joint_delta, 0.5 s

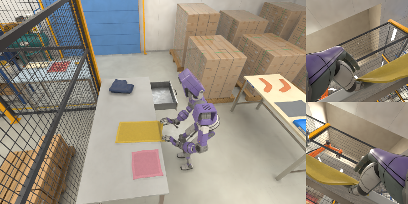R joints 2 13 -24 78 14 62 -9, 372 -95 795, 95 25 -21, 20 5 98, 42, tips 15 18 125, 21 74 125, 4 75 125, -12 75 122. L joints 25 35 -67 79 -121 -77 149, 389 119 802, 94 -25 -21, -20 5 -98, 33, tips 15 -25 124, 21 -72 125, 4 -74 125, -13 -70 122. Torso joints 457. Base. Camera 620 1101 2262, -8 -73 -68, -99 11 1

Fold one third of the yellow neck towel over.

R487504502523501491496496t500502500i500499499m500499500r500499500 L497506501512501503494503t500504500i500499500m500502500r500497500
